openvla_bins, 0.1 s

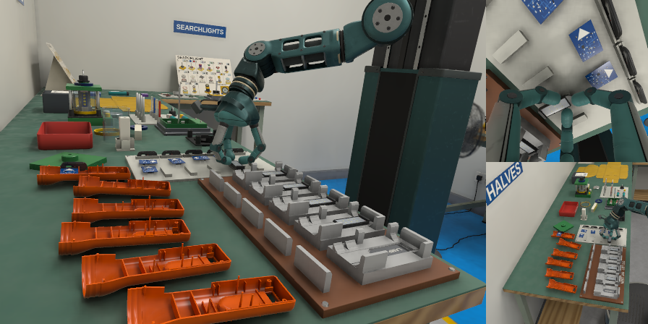R -22 3 784, -8 96 27, 63 -16 76, 21, tips 0 -20 136, 15 8 136, -16 10 137. Base. Camera 225, 8 -96 -27

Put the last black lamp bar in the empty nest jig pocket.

128 128 128 128 128 128 3 128 128 128 128 128 128 128 128 128 128 128 128
